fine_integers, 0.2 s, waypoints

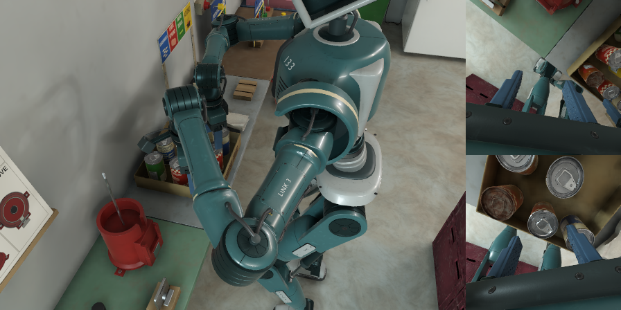R 324 47 938, 0 0 -100, 61 -79 0, 68. L 294 297 1045, 1 0 -100, 40 -92 0, 61. Base. Camera 50 829 1692, 19 -68 -71, -97 -24 -3
32428,4651,93780,29743,10104,63,6788,29351,29677,104492,-30744,-6390,-166,6131,0,0,0

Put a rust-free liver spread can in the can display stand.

32308,4886,93811,29773,10109,65,6788,29355,29666,104492,-30750,-6394,-162,6131,-3,47,-1
